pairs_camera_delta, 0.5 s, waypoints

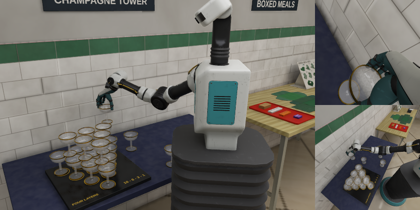R -319 13 1652, 0 94 33, -91 -14 39, 78, tips 15 0 125, 22 92 126, 4 95 125, -12 91 122, -28 91 108. Base. Camera 825, 0 -94 -33

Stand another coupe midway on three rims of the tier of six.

position x=+0 y=-16 z=-6 rotation rx=+0.1 ry=+0.0 rz=+0.0 grip=-15 thumb thumb_x=+0 thumb_y=+29 thumb_z=-1 index index_x=-1 index_y=-16 index_z=+1 middle middle_x=+0 middle_y=-10 middle_z=+0 ring ring_x=+0 ring_y=-5 ring_z=+0 little little_x=+0 little_y=+1 little_z=+0 | base forward=+0 left=+0 turn_left=+0.0
